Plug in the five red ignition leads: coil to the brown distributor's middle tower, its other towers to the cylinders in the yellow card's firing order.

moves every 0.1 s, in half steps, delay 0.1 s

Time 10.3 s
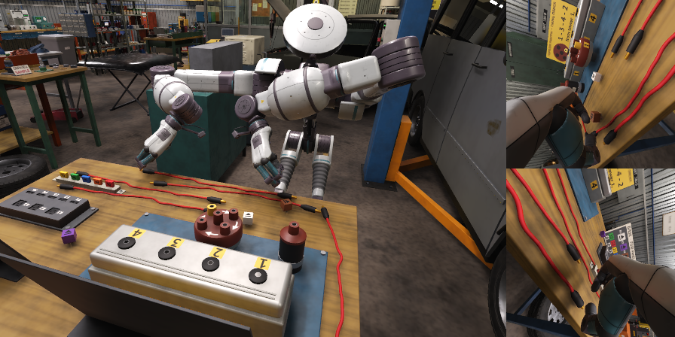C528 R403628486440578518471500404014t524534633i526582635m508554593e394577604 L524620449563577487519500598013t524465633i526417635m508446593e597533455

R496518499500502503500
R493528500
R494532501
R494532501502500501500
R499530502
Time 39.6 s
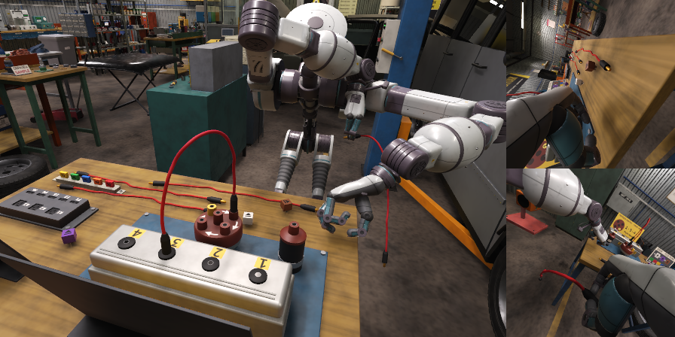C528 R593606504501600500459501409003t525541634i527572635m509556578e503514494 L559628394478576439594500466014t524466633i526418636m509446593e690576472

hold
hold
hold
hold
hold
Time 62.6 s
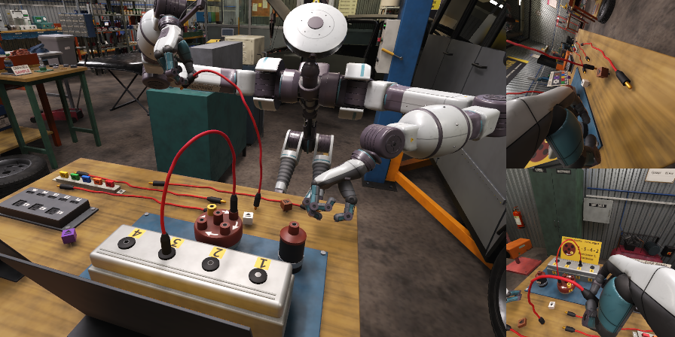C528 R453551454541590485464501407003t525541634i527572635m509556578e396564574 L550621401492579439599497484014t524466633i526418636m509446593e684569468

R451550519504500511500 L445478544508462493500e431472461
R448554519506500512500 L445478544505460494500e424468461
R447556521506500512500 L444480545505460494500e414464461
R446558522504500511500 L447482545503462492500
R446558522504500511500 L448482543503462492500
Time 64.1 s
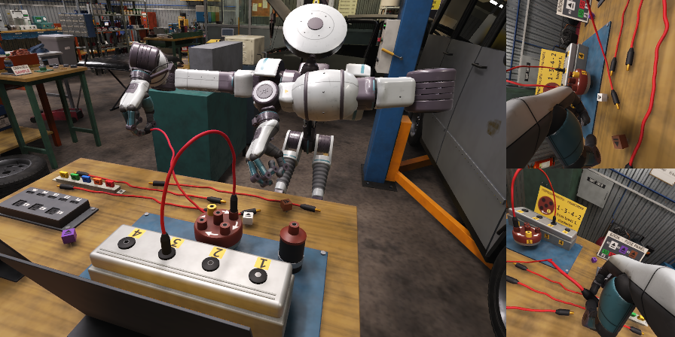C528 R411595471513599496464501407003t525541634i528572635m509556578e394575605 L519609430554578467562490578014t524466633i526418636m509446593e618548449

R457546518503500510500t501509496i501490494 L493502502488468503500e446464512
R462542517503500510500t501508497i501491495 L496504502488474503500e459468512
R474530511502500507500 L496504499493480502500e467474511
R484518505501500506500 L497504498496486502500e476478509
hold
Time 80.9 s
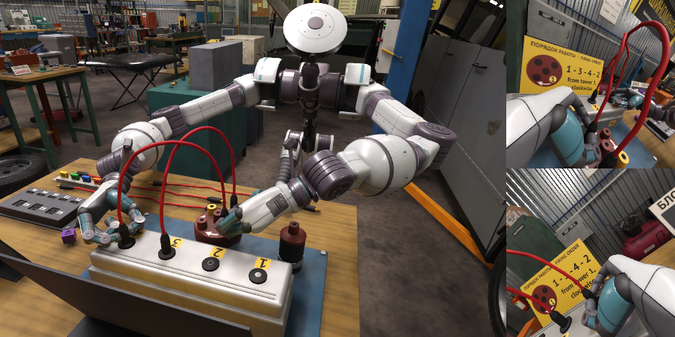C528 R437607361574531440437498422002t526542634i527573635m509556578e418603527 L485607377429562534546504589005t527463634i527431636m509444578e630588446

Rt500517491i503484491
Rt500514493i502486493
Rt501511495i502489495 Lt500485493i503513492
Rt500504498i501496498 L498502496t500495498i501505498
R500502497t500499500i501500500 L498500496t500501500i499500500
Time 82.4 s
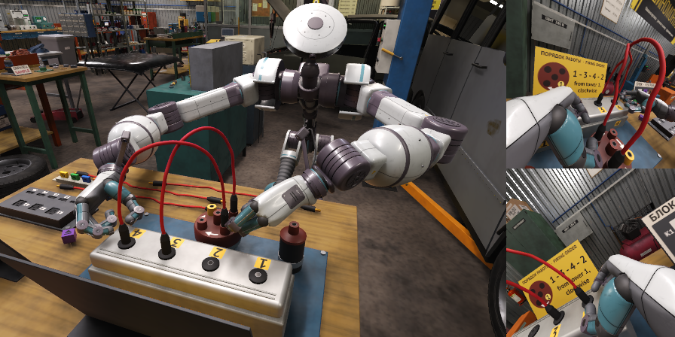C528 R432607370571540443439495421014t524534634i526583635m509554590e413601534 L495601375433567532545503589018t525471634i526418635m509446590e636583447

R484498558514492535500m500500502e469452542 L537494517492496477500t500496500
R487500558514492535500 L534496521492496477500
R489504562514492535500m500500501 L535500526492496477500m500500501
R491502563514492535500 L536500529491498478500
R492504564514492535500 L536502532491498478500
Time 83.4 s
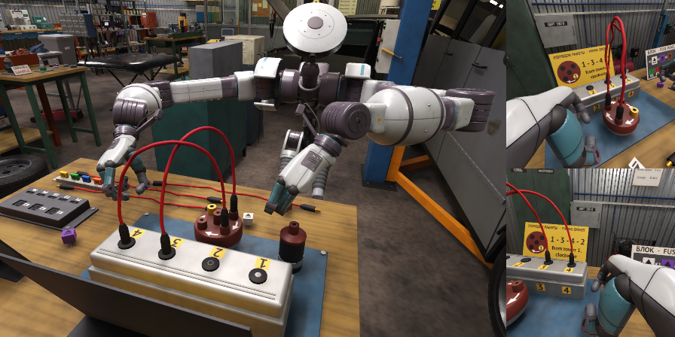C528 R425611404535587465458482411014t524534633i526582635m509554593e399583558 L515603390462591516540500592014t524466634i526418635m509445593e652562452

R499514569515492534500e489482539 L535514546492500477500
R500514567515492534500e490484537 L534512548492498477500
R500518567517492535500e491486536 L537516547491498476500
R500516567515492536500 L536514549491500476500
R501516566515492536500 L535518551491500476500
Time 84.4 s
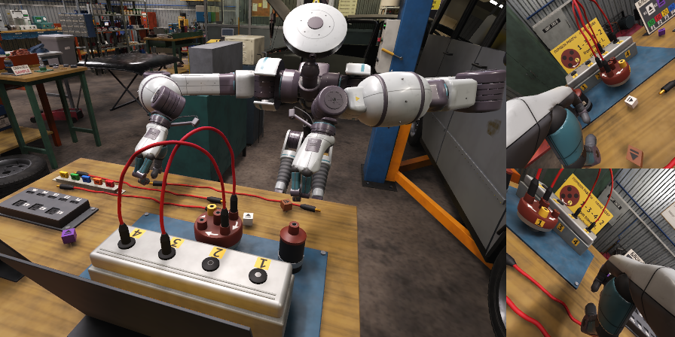C528 R422620441478597490482486403014t524534633i526582635m509554593e395577578 L536612415502600499538501593014t524466634i526418635m509445593e660550457

R498520556515494534500 L524528545492500474500e484478498
R499520554515494534500 L521528543491500476500e475478497
R497520550515492534500 L519530539491500478500e476486495
R497522548515492534500 L520534537493500482500e479496494
R498524543513494530500 L518538536495500486500e486498495
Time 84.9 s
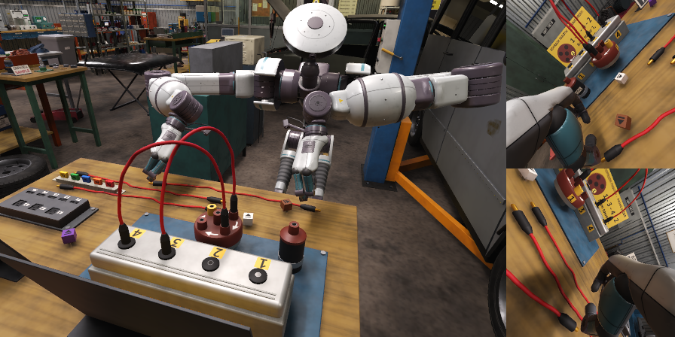C528 R420625456450586499492494401014t524534633i526582635m509554593e394578583 L543619426522597490538501593014t524466634i526418635m509445593e656546457

R497526540512494524500 L516542532497500490500
R499522529506496515500 L510540523
R500520517504500505500 L506534512
R498512506 L502520504
hold
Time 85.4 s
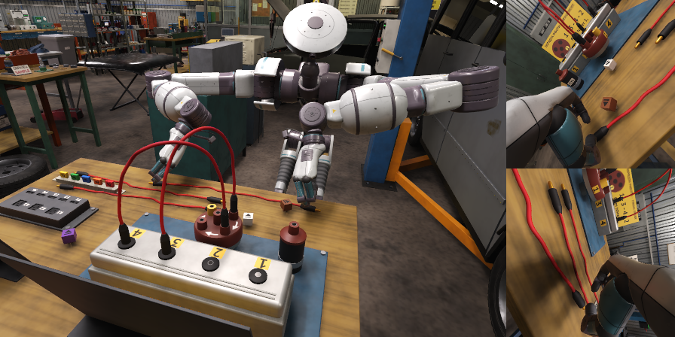C528 R419630464438578503496500400014t524534633i526582635m509554593e394579586 L546629432527596488538501593014t524466634i526418635m509445593e654548455

hold
L500500500
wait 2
R498508499500500503500 L500508500
R497514498500502503500 L502516501500500497500
R497522498502502504500 L502524501
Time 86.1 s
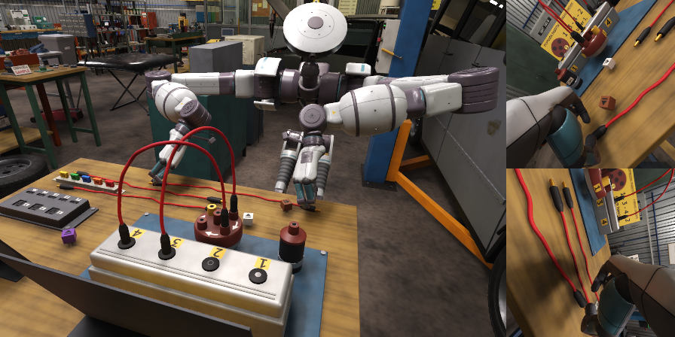C528 R419631464437578503495500400014t524534633i526582635m509554593e394579585 L546630432527596488538501593014t524466634i526418635m509445593e654549455

R497526498499502504500e500500493 L500526500500500497500
R498528499500502503500 L500526500
R498522499 L500522500498500499500e495504496
R500518500 L500518500
R500512500 L500512500
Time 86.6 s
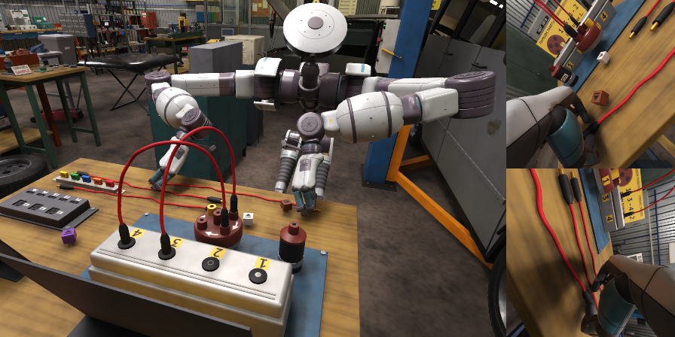C528 R418637463435576505494500400014t524534633i526582635m509554593e394580583 L546636432529595488538501593014t524466634i526418635m509445593e652552454

R500510500500500500500 L500506500
R500510500 L500506500
hold
hold
R500508500t500503500i500497500 Lt500498500i500503501
R500506500t500505500i500495500 L500504500t500496500i500504501
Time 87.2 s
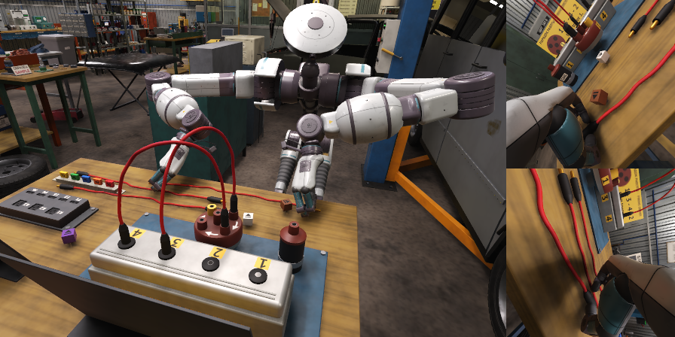C528 R418637463435576504493499400014t524534633i526582635m509554593e394581583 L546637432529595487538501593013t524466634i526418635m509445593e652552454

R500504500
Ri500500499 Lt500497500i501504501
Ri500501500 Li501504501
Rt500498499i500498499 Lt500498499i501504500
Rt501503498i501492498m500500497 Lt500497499i500505500
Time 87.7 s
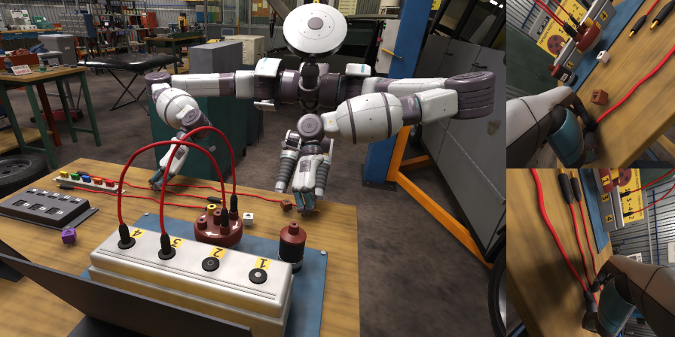C528 R418637463435576504493500400008t524539633i526581635m509554593e394581583 L546637431529595487538501593006t524461634i527424635m509445593e652552454

Rt502510495i503485495m500499496 Lt500501500
Rt502516493i503483492m500500496 Lt500496498i500505498m500500498
Rt502514494i503486494m500500496 Lt501488494i502510495m500501496
Rt502515494m500500496 Lt502482491i503514492
Ri503485493m500500496 Lm500500496
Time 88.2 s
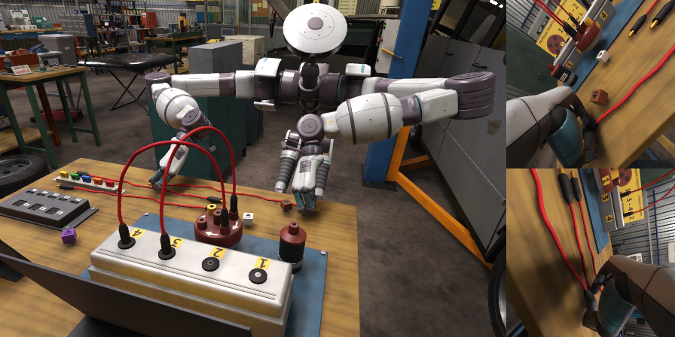C528 R418637463435576504493500400002t525542632i528574634m509554587e394581583 L546637431529595487538501593002t524459632i527427634m509446590e652552454

Rt502516492i502484492m500500496 Lt502483493i503516492m500500496
Ri502483492m500500496 Lm500500496
R502504501t502517492m500500496 L499500502m500500496
R503490500 L500492500m500500496
R508472496i501482490m500501497 L503478500
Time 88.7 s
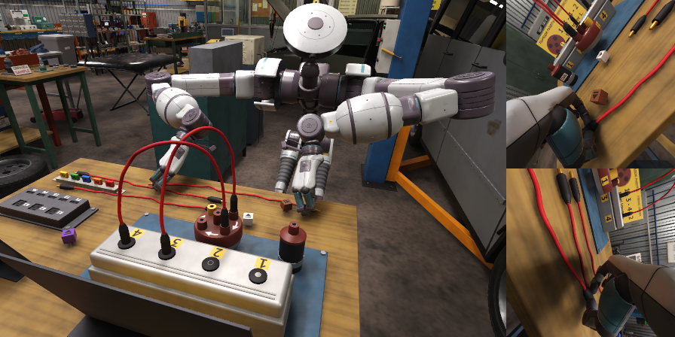C528 R418636463435576504493499400001t525543633i530574635m509554581e394581583 L547637432529595487538501593001t524458632i528427635m509446584e652552454

R518444486499502494500e501480486 L508462499500498507500t502488495i501514493m500500496
R531426478497504488500e503472472 L516454499499494514500t502492497i501510495
R541426471494508478500t501518491 L524454495499490524500t502494498i502508496m500499497
R546436465491510468500 L526462492501488533500e579514531
R547442457489512464500 L524464485500488537500t501492497m500498499e585516536
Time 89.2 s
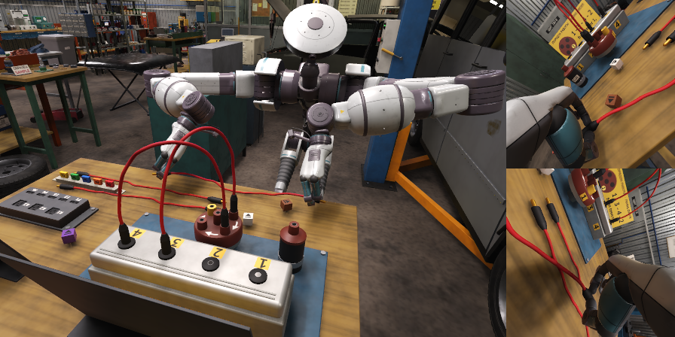C528 R426621458445583504489498401001t526543633i530574636m509555579e394576578 L550627431517598488533506594002t524459633i527427635m509445579e660551457

R545450456489512464500 L520466483497488538500t501493497e578522536
R546458455488512466500 L518470479497488538500t502492497e575526536
R546462452488512466500 L514468471499490539500t502493497
R547466450488512466500 L512468464500490537500t502492497
R548470449488512466500 L510468460500490537500
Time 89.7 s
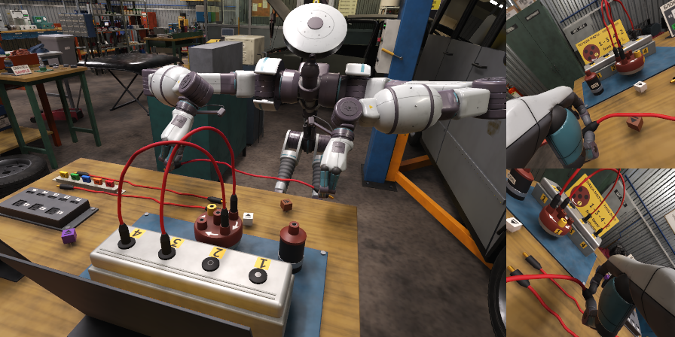C528 R439610446474597499477493403001t526543633i530574636m509555579e396573569 L553618425485598487519516597003t524459633i528427635m509444578e680556467

R545472446488512466500 L505466454499492539500t502493497
R545474443486512465500e511502461 L498464449500494540500t502492497
R544478441486512465500e509502467 L493466442501494538500t502490496i501510495e528520516
R544482441485512466500e511506466 L488464439501494538500t502488495i501512494e518518513
R540484440485512466500e512512464 L482466437503494540500t503487494i502513493e508520506
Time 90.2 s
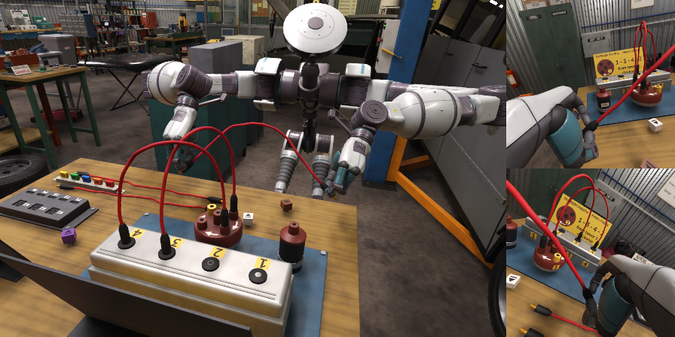C528 R454603429507599488462492408001t526543633i530574636m509555579e400574556 L551607410451586485505520598003t524459633i527427635m509444578e691564474

R540488440485512466500e512516467 L478468436503494540500t503485493i503515492e499524494
R538488439485512466500e512516467 L472468434503496540500t503483492i504516491e492524491
R537490437484512468500e512518467 L468470436506496539500e482526487
R535492439485510469500 L465472437507496540500t502482492i499518490e477528480
R535492439485510469500 L461474439507496540500t504483492e474530478
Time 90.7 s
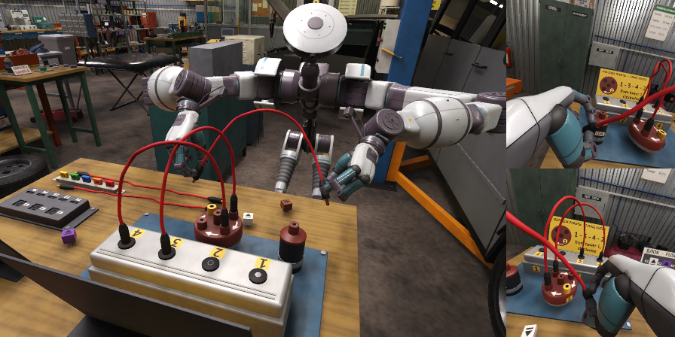C528 R464599414531592475451493413001t526543633i530574636m509555579e403577549 L544599395427567487496516599000t523457632i538430634m509444578e690569472

R534494441484510468500 L459480442507498538500
R533496442484512468500 L458482446510498537500t508484493i498518489
R532500444484512468500 L457486451510496537500
R532498444483510470500 L456490455509496534500
R532502444485508474500 L454496461507496525500e459540475
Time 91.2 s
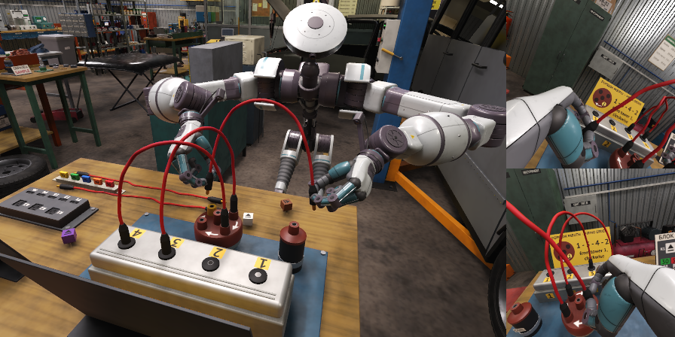C528 R474597398552576461442498419001t526543633i530574636m509555579e407584540 L532592381409541489491505599002t525458633i527428636m509444578e682578466

R531504448488508476500 L455500467504498518500i504517489e456530475
R527510460492506484500 L465506477
R517510473 L478512486
R510506487 L489508494t501485493i503514492
Lt501490496i502510495m500500499
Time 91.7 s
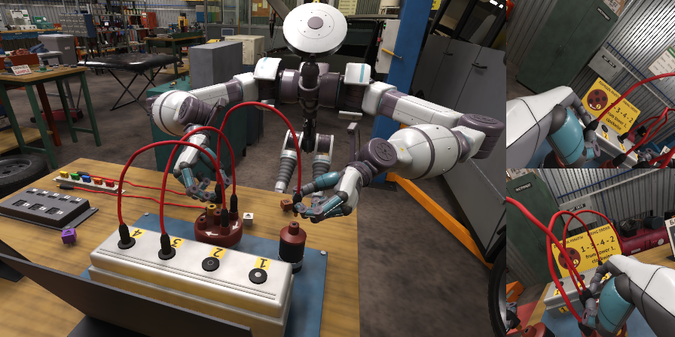C528 R481599387560565453438501422001t526543633i530574636m509555579e412591533 L523593374406531490490501599002t527459633i527428635m509444578e673584460

Lt500492497i501508496
hold
hold
hold
hold
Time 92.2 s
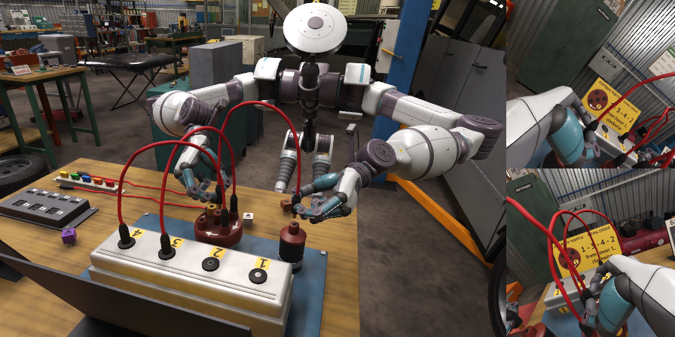C528 R481599387560565453438500422001t526543633i530574636m509555579e412591532 L523593374406531489489501599003t526459634i527428635m509444577e672585460

R499502502 L500502500497500500500
R498504503504500501500 L502506501493500500500
R498506503507500500500 L502508501491500498500
R496504502507500500500e498486499 L502508501493500500500
R495506504507500500500 L500506500494500501500m500500501
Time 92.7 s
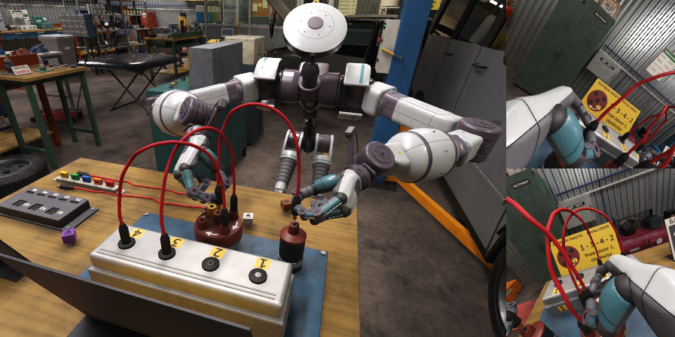C528 R481600387560566455438503422001t526543633i530574636m509555579e412591532 L524594374406531488489506599003t526459634i527428635m509444577e672588460

R495504504507500500500 L500504500
R498506503 L500504500
R499510502502500501500 L500508500
R500512500 L500512500
R500512500 L500510500
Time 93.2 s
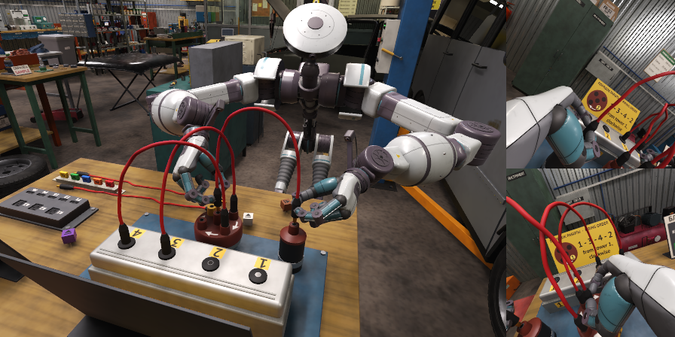C528 R480602388560568457438506422001t526543633i530574636m509555579e412589532 L524596374406531487489508599003t526459634i527428635m509444578e672591461

R500512500 L500512500
R500510500 L500512500
R500510500 L500512500
R500512500 L500510500e500500500
R500516500 L500514500t500490495i502509495
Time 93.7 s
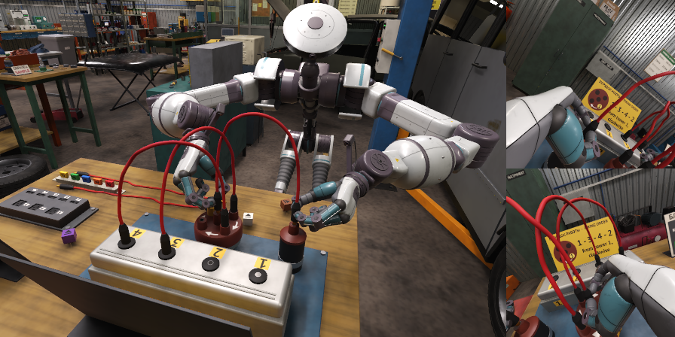C528 R480604388560568457438505422001t526543633i530574636m509555579e412591532 L524598374406530487489508599003t526459634i527428635m509444578e672593461

R501518498 L498516499t500488494i502511494
R501522498 L498518499t500487494i502513493
R501524498 L498516499t501485493i503514492
R501520498 L500518500t501483492i503516491
R501524498 L498522499t501482491i504518490
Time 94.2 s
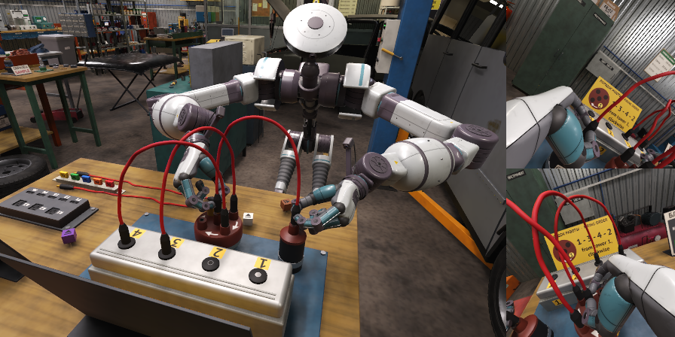C528 R480606388560568457438505422001t526543633i530574636m509555579e412592533 L524600374406530487489508599003t526459634i527427635m509444578e672594461

R502528497 L498526499
R502532497 L500526500
R502534497 L500528500
R502538497 L498532499
R502532497 L498536499
